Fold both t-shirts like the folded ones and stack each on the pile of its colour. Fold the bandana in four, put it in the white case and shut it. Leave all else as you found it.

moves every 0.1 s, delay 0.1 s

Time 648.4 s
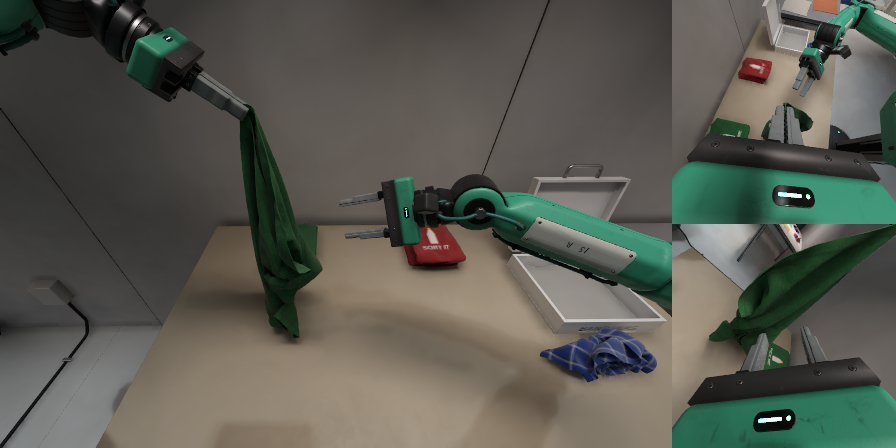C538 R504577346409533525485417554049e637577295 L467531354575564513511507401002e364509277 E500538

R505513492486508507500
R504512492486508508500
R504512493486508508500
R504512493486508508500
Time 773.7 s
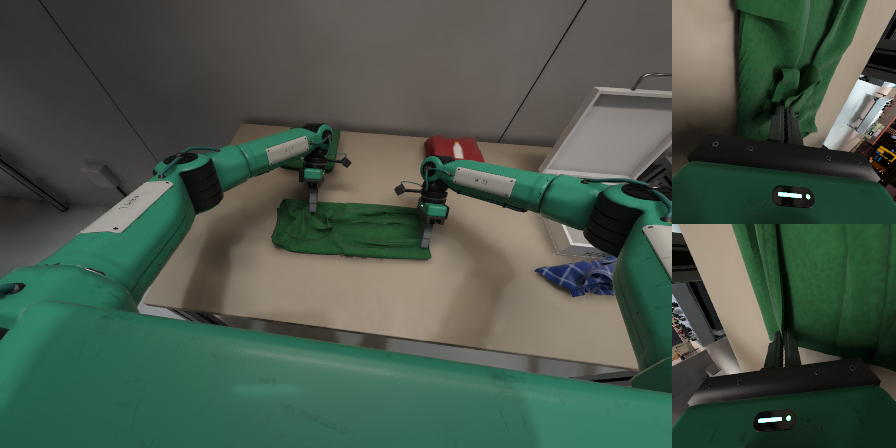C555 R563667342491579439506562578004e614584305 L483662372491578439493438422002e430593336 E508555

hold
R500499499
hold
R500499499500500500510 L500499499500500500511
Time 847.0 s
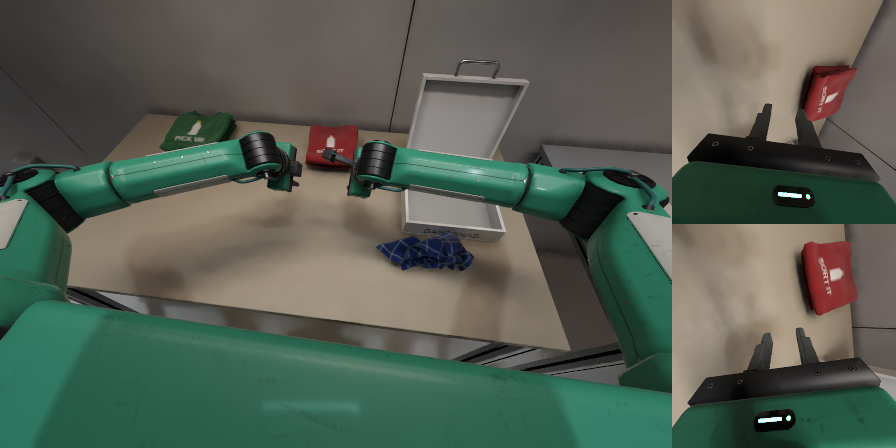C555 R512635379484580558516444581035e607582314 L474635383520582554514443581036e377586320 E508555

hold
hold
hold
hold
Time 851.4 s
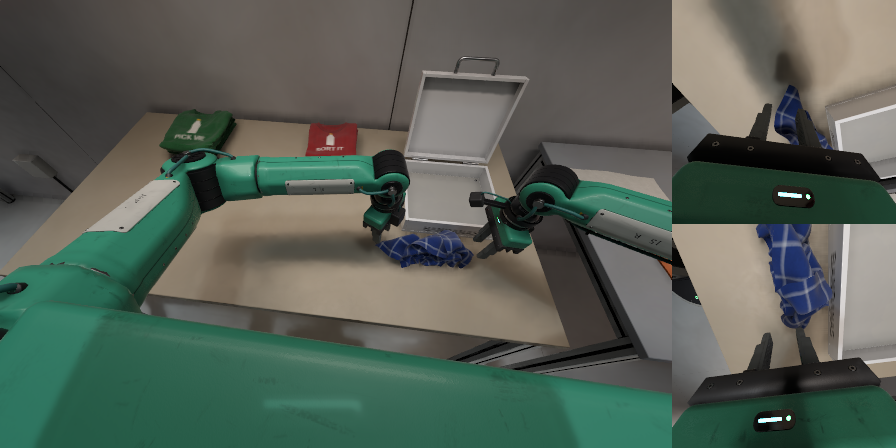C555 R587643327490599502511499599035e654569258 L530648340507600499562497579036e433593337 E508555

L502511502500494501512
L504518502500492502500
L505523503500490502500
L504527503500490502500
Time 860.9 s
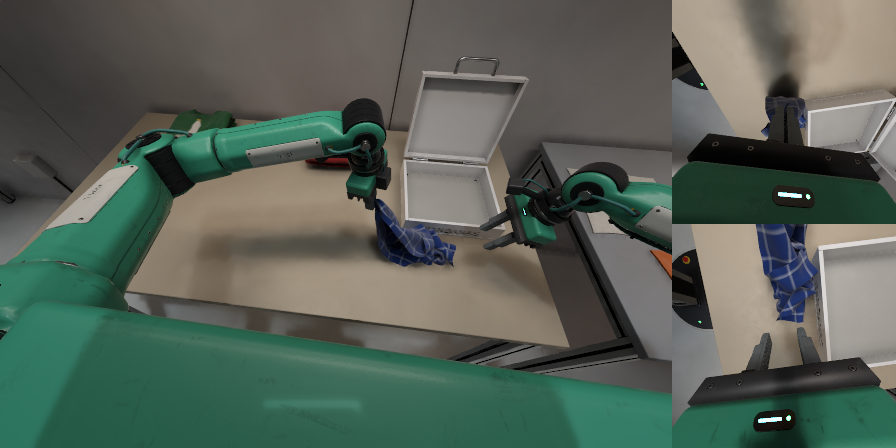C555 R587633328463592512510491599038e658566246 L521621345518598502544490589002e420584338 E508555

R496489502503499508500 L486455504504501495500
R496489502503499508500 L485455503504500495500
R496489502503500508500 L485455503504500494500
R495490502503500509500 L485455504504500494500
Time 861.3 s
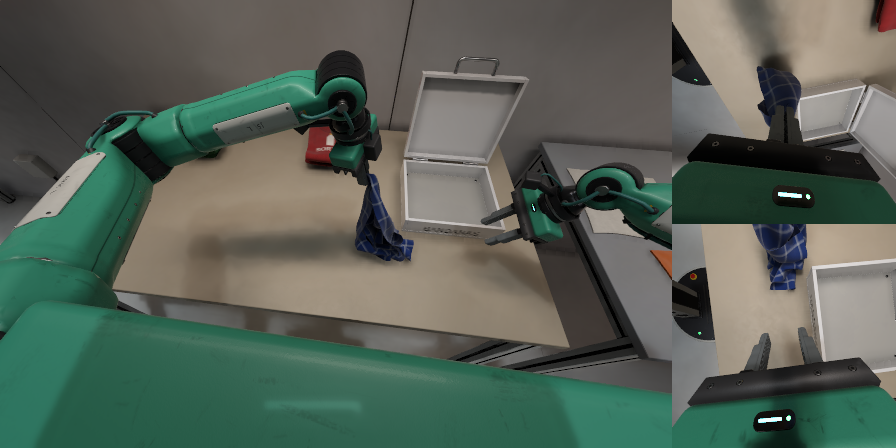C555 R586629330452587515510488599041e659566243 L515602347525596508543482588002e413576339 E508555

R494491502503499509500 L485455504504500494500
R494491503503499509500 L485456504504500493500
R493491503504499509503 L483457505504500493500
R489491504504499509500 L482457505504501493500
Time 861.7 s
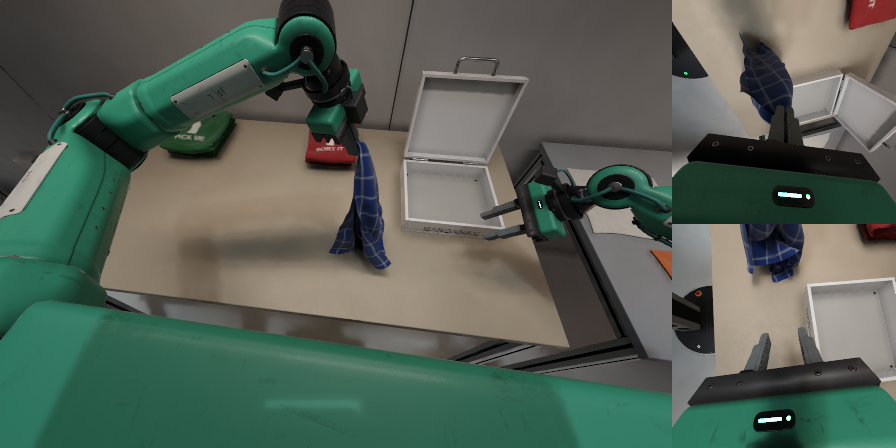C555 R584625331441579519511485598041e659566240 L509584350534593513541472587002e405569338 E508555

R486492504504499509500 L482456504504501493500
R483491505504499509500 L481457505504500493500
R482491505504499509500 L481457506504500492500
R479493506505499510500 L480458506504501492500
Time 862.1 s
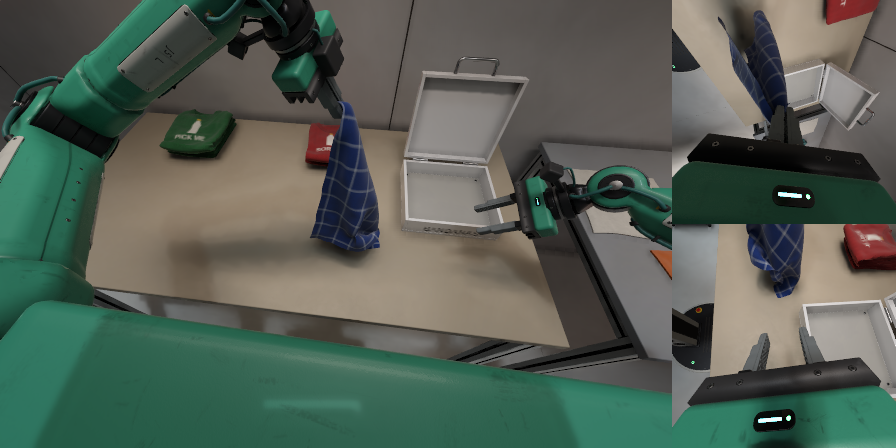C555 R578622334431569522512480597044e659567240 L502566352544588518538463585002e398563335 E508555

R476494506505499510500 L480458505504501492500
R473495507505499510500 L480457505504500492500
R471495507505499510500 L480458506504500492500
R467497508505499511500e494513518 L480458506504500492500
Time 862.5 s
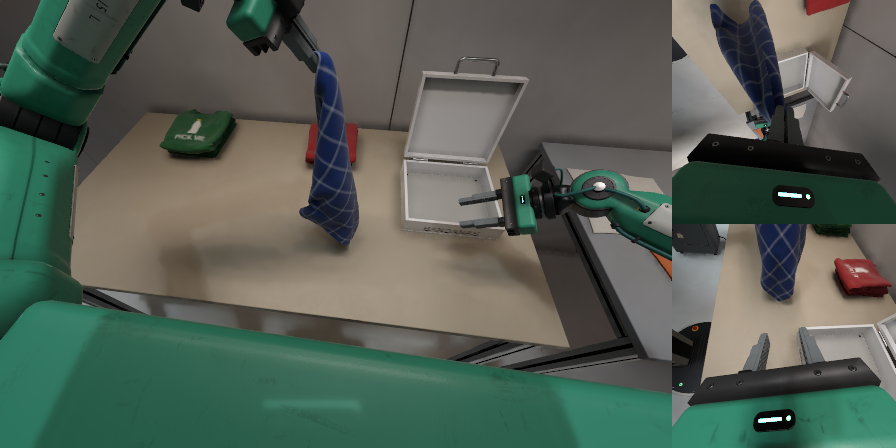C555 R568620337422557526513475596044e658571243 L494548355554581523534454582002e391559332 E508555

R463498509505499511500 L480459505504500492500
R458499510505499510500 L481462505504500493500
R456499510504500509500 L483466505503500494500
R459499509504500508500 L486472503503500495500
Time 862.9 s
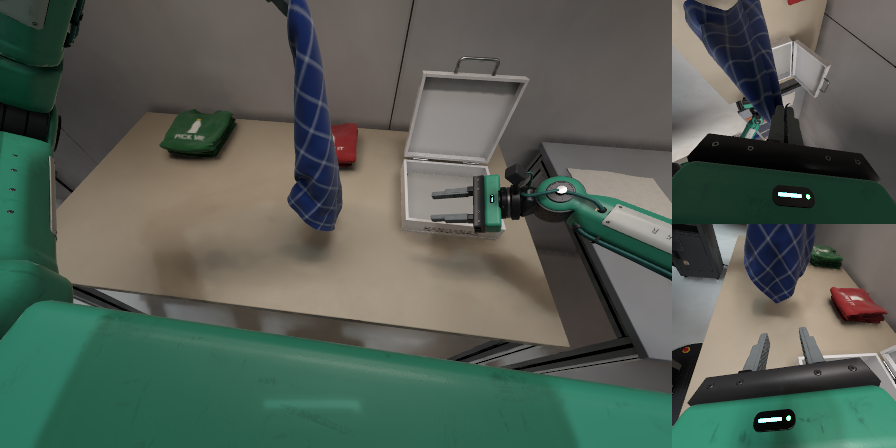C555 R552619341414542528516471594044e655577251 L486531358563573527529447579002e386554329 E508555

R465499508504500507500 L489477502503499495500
R474499505503500505500 L492483501502499496500
R482499503501500503500 L494488500501500498500
R490499501
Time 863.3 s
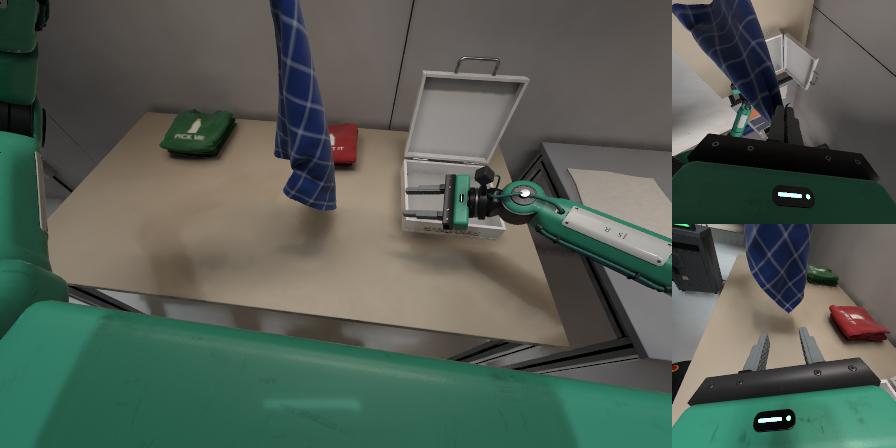C555 R539619345410533529519468593044e650586260 L482522360567569529525443578002e384552328 E508555

hold
hold
R500499499
hold
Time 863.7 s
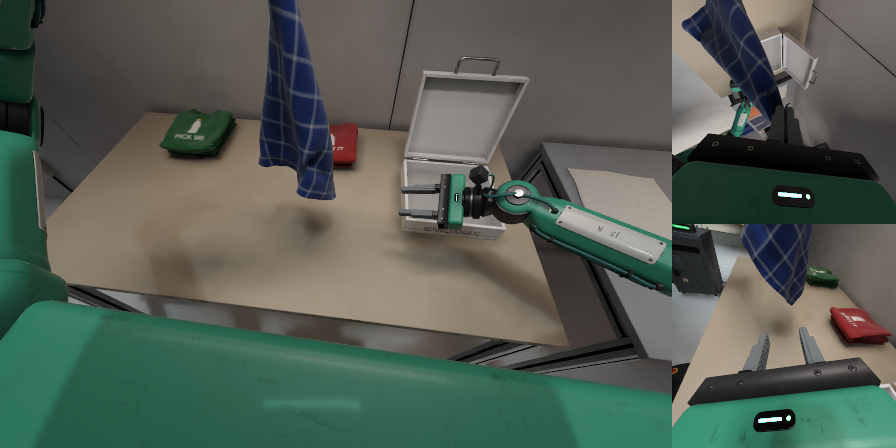C555 R537619345410533529519468593044e649587262 L482522360567568529525442578002e383552328 E508555

hold
hold
hold
hold
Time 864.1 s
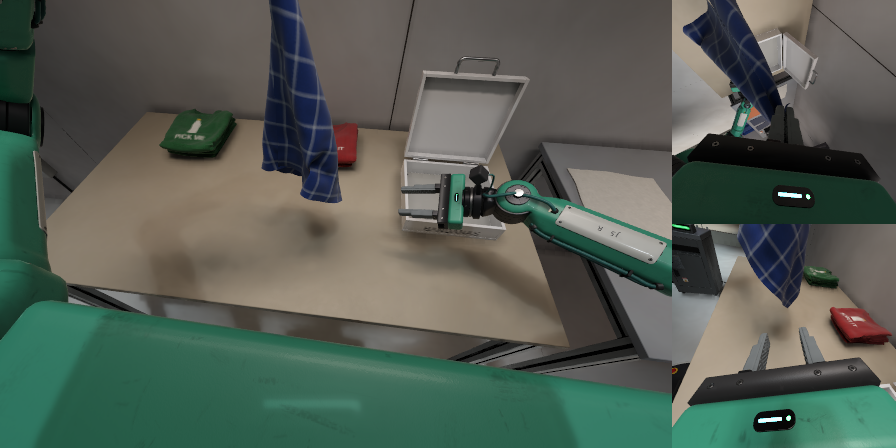C555 R537619345410533529519468593044e649587262 L482522360567568529525442578002e384552328 E508555

hold
hold
R500499499
hold
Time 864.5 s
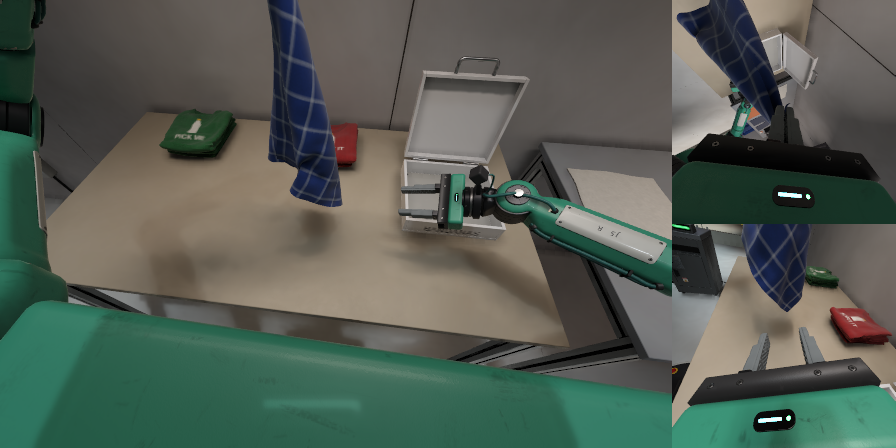C555 R537619345410533529519468593044e649587262 L482522360567568529525442578002e383552328 E508555

hold
hold
hold
hold
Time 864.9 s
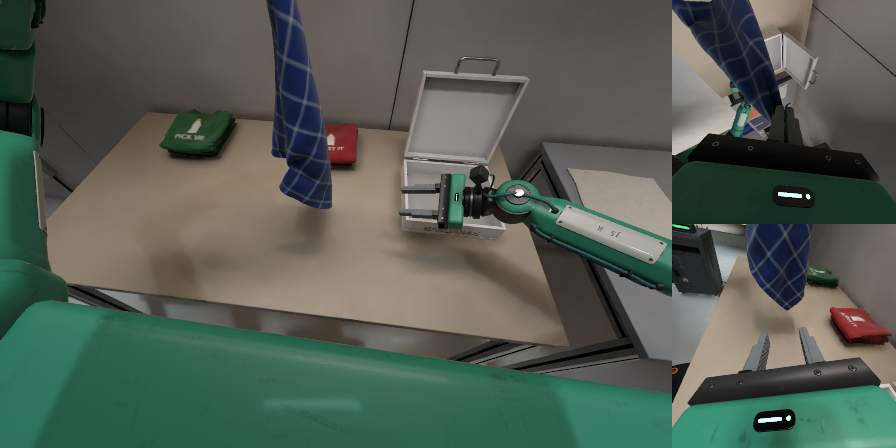C555 R537619345410533529519468593044e649587262 L482522360567568529525442578002e383552328 E508555

hold
hold
hold
hold
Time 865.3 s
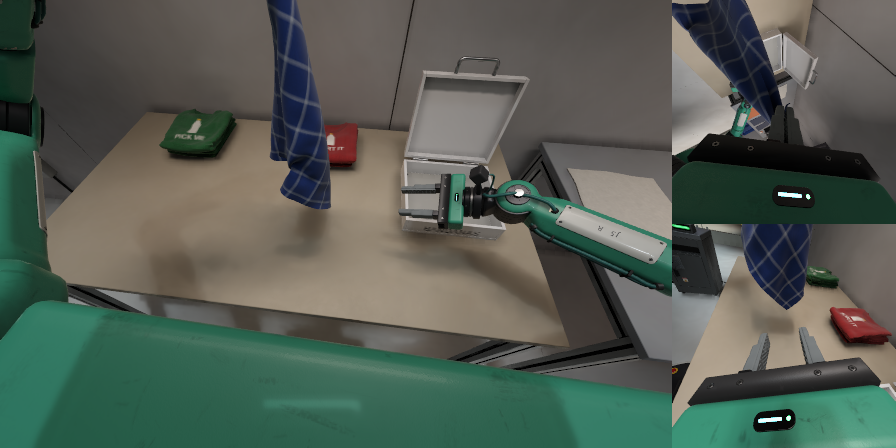C555 R537619345410533529519468593044e649587262 L482522360567568529525442578002e384552328 E508555

hold
hold
hold
hold
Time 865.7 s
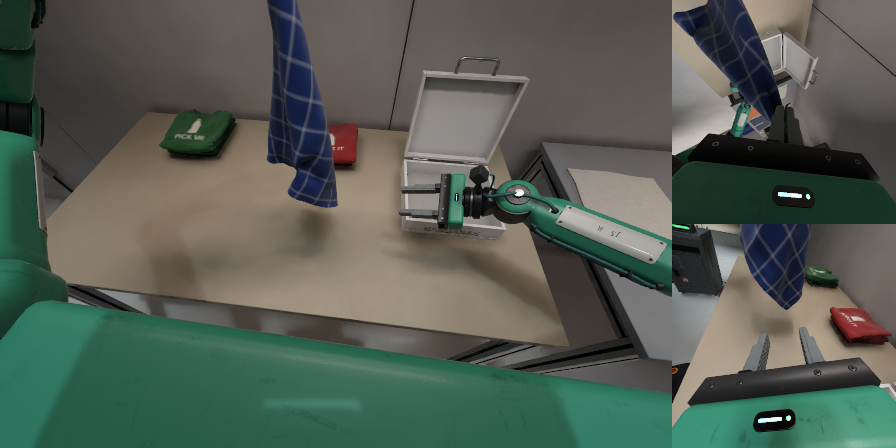C555 R537619345410533529519468593044e649587262 L482522360567568529525442578002e383552328 E508555

hold
hold
hold
hold
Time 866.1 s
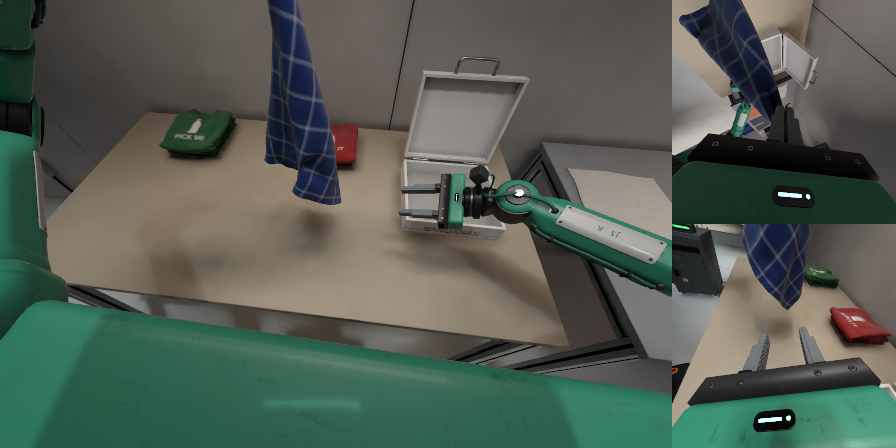C555 R537619345410533529519468593044e649587262 L482522360567568529525442578002e383552328 E508555

hold
hold
hold
hold
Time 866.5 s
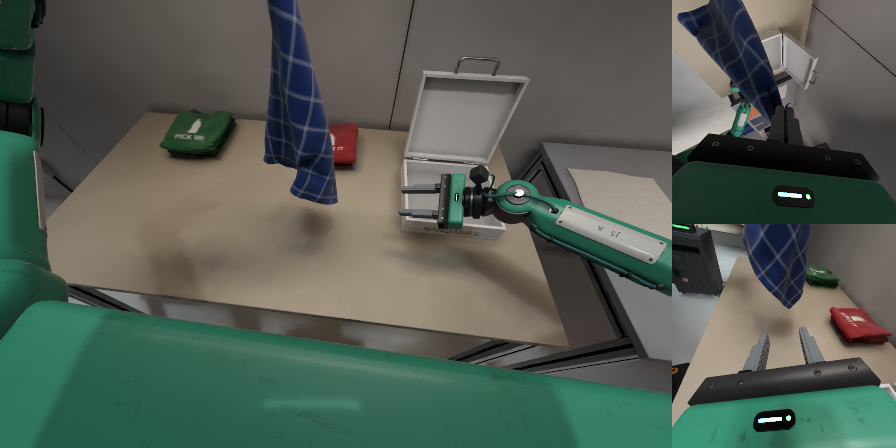C555 R537619345410533529519468593044e649587262 L482522360567568529525442578002e383552328 E508555

hold
hold
hold
hold
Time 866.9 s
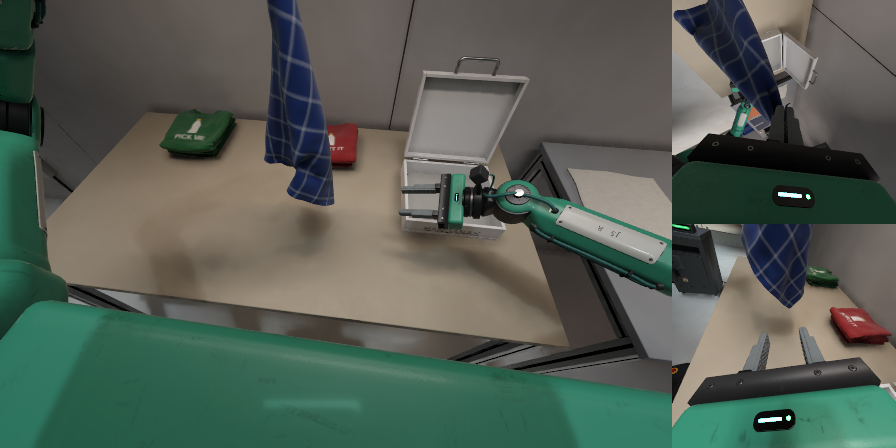C555 R537619345410533529519468593044e649587262 L482522360567568529525442578002e383552328 E508555

hold
hold
hold
hold
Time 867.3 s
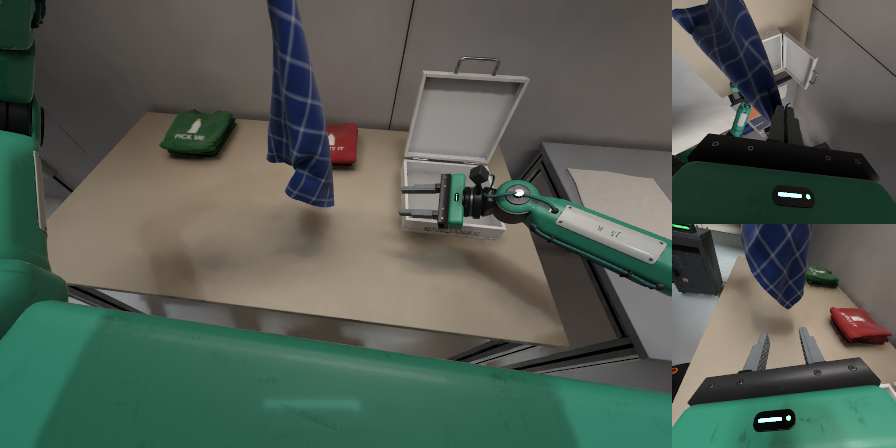C555 R537619345410533529519468593044e649587262 L482522360567568529525442578002e383552328 E508555

hold
hold
hold
hold
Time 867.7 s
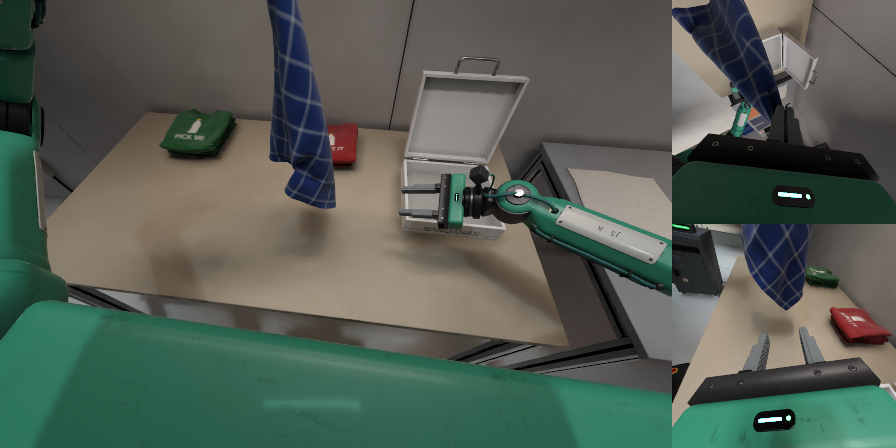C555 R537619345410533529519468593044e649587262 L482522360567568529525442578002e383552328 E508555

hold
hold
hold
hold
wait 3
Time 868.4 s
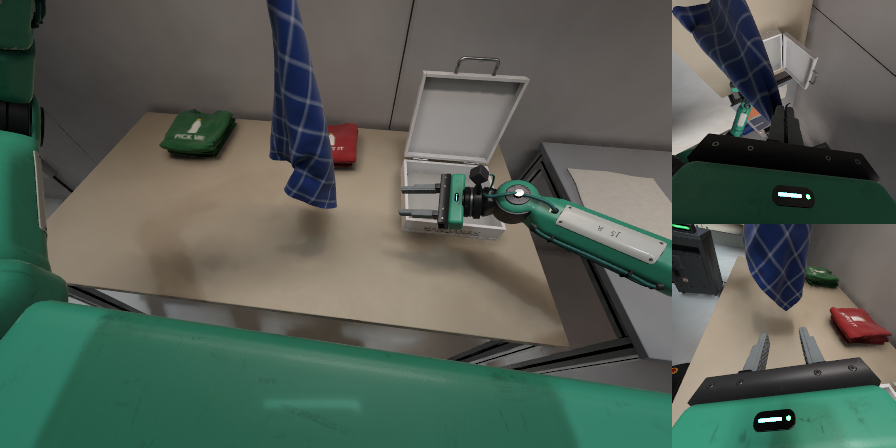C555 R537619345410533529519468593044e649587262 L482522360567568529525442578002e383552328 E508555

hold
hold
hold
hold
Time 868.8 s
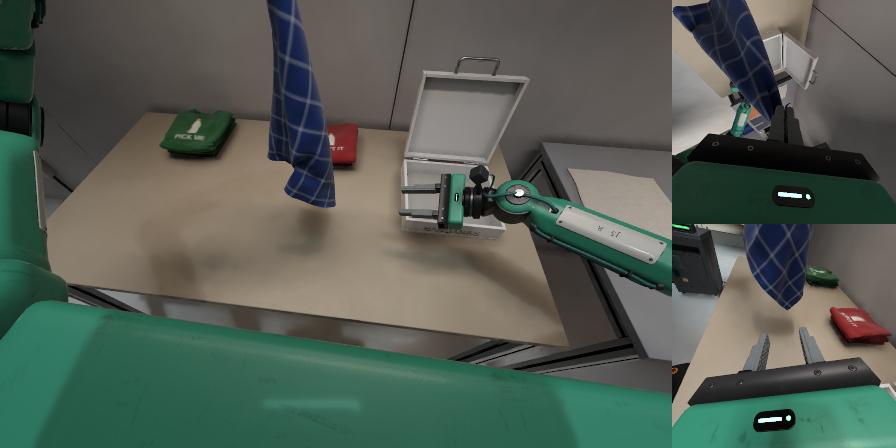C555 R537619345410533529519468593044e649587262 L482522360567568529525442578002e383552328 E508555

hold
hold
hold
hold
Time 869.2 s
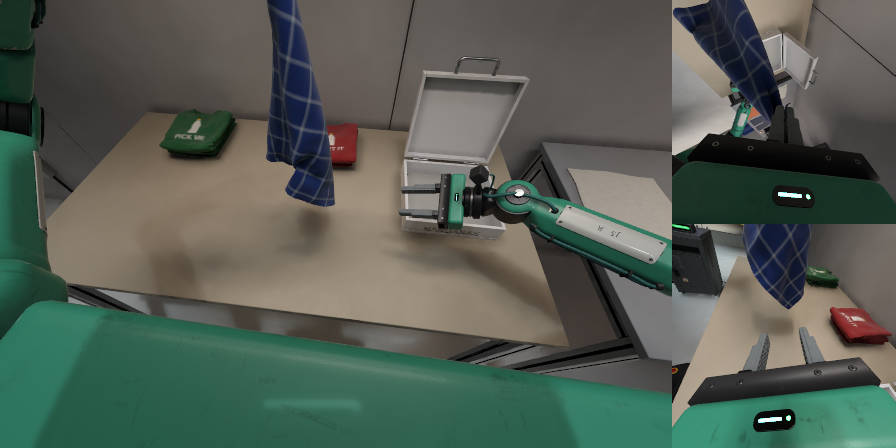C555 R537619345410533529519468593044e649587262 L482522360567568529525442578002e383552328 E508555

hold
hold
hold
hold
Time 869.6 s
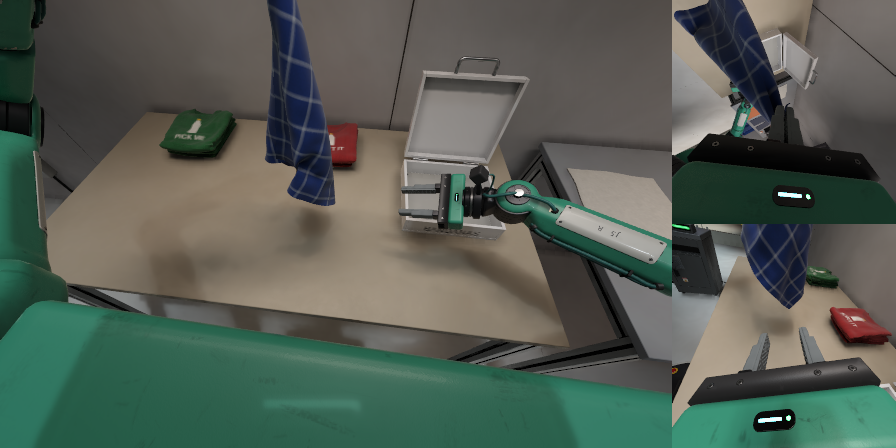C555 R537619345410533529519468593044e649587262 L482522360567568529525442578002e383552328 E508555

hold
hold
hold
hold
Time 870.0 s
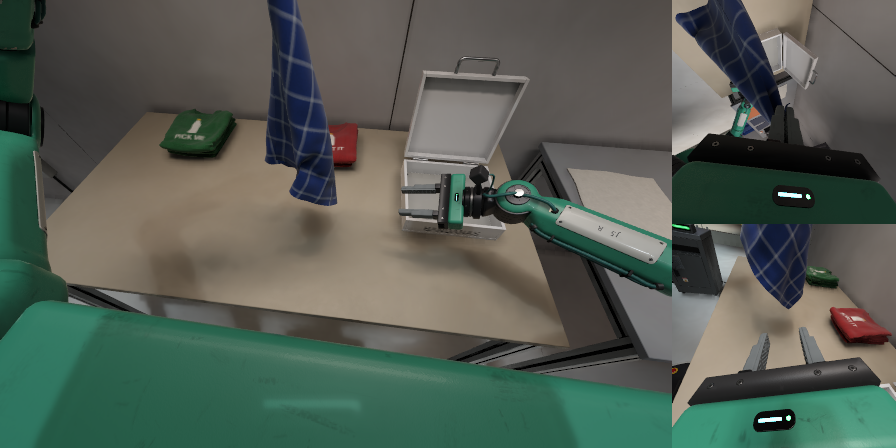C555 R537619345410533529519468593044e649587262 L482522360567568529525442578002e383552328 E508555

hold
hold
hold
hold
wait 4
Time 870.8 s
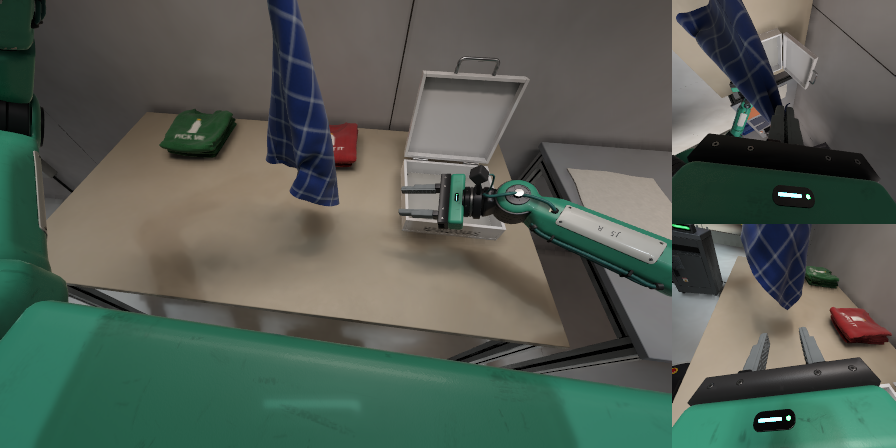C555 R537619345410533529519468593044e649587262 L482522360567568529525442578002e383552328 E508555

hold
hold
hold
hold
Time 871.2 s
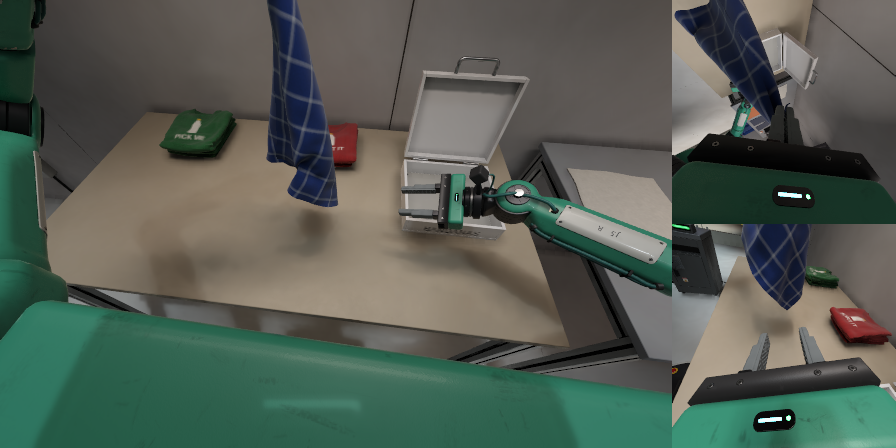C555 R537619345410533529519468593044e649587262 L482522360567568529525442578002e383552328 E508555

hold
hold
hold
hold
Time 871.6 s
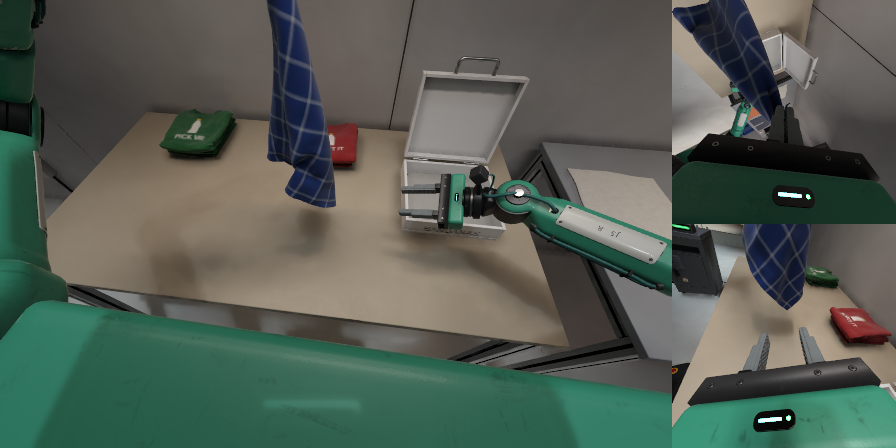C555 R537619345410533529519468593044e649587262 L482522360567568529525442578002e383552328 E508555

hold
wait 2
R499499499 L499499499503503501500
R499498499500500501500 L500499499506506502500
R498497500500500502500 L500499499509509503500
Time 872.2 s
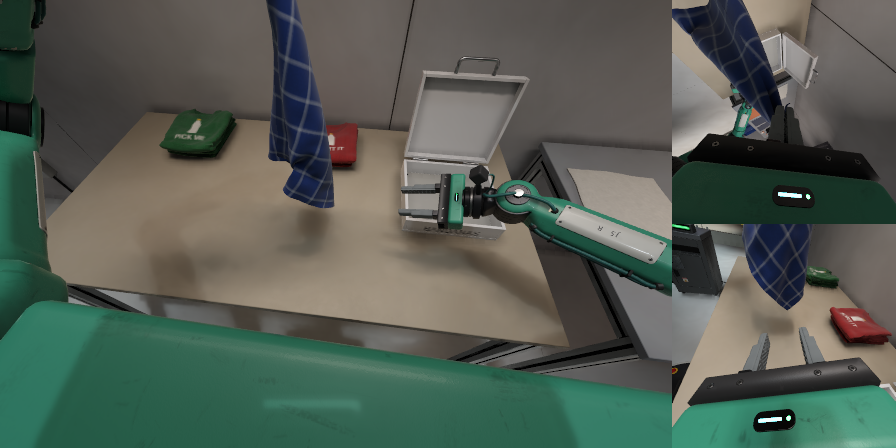C555 R537619345410533529519468593044e649587262 L482522360567568529528441575002e383552328 E508555

R497497500500499502500 L500499498511511505500
R497497500500499502500 L499499498512513506500
R498497500499500502500 L499499499512513506500
R498497500499500502500 L500499499512513505500
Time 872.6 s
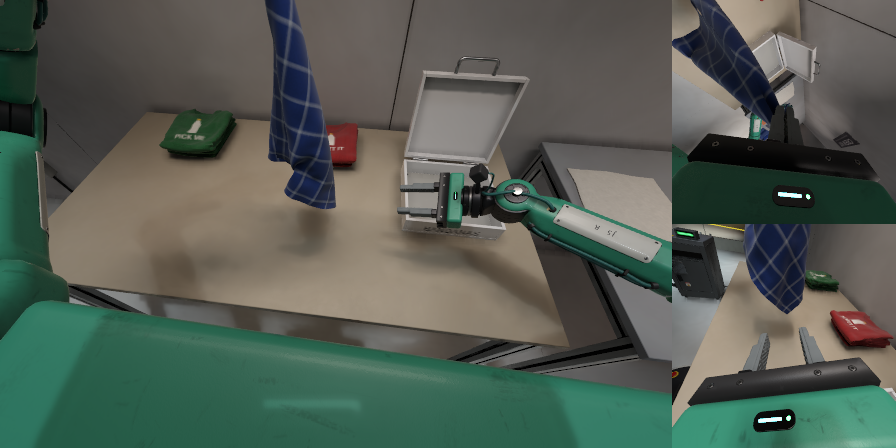C555 R536618346409530528519469593044e649588262 L482522360567568529544432559002e384552328 E508555

R497497500499500502500 L500499498513513505500
R497497500499500502500 L499499498513513505500
R497497500500500502500 L499499499512513505500
R497497500500499502500 L500499499512513506500
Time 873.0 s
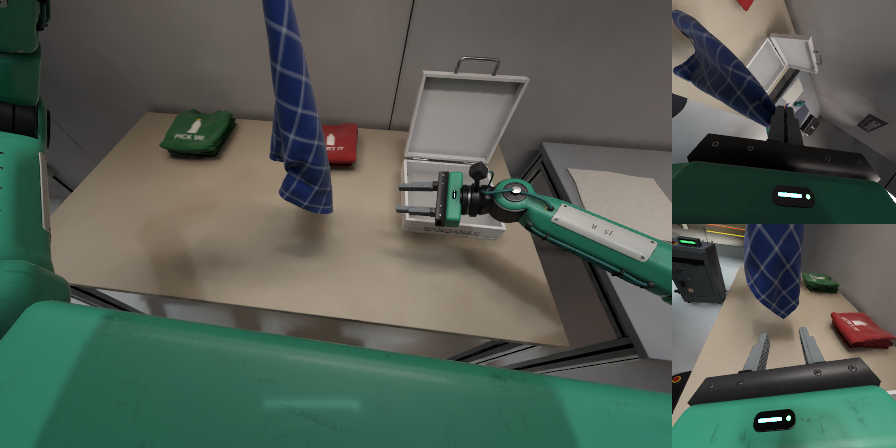C555 R535617346408528528520471594044e648589262 L482522360568568528558427536002e384553328 E508555

R497497500499499502500 L500499499513513506500
R498497500499500502500 L500499499513513505500
R498497500500500502500 L499499498512513505500
R497497500500500502500 L499499498512512505500
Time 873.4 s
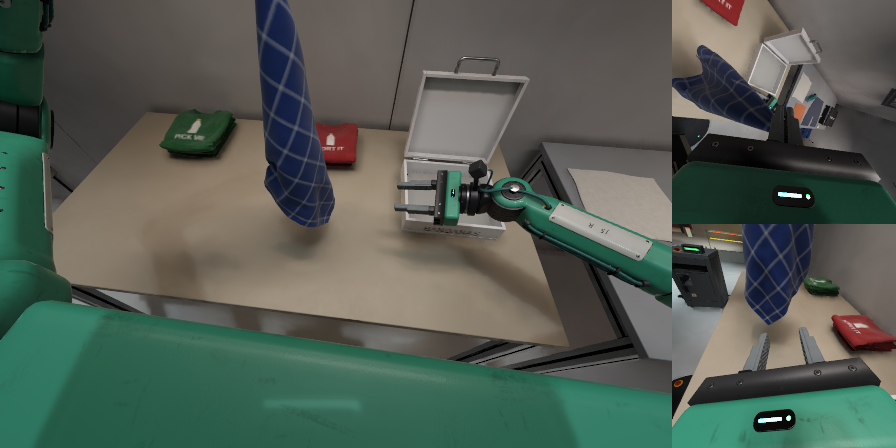C555 R534616347407525527520473594044e647591263 L482522360568568528568428510002e385554329 E508555

R497497500499500502500 L500499498512512505500
R497496500499500502500 L500499499513513505500
R498496501499499502500 L500499499513513505500
R497497500500499502500 L500499499512513505500
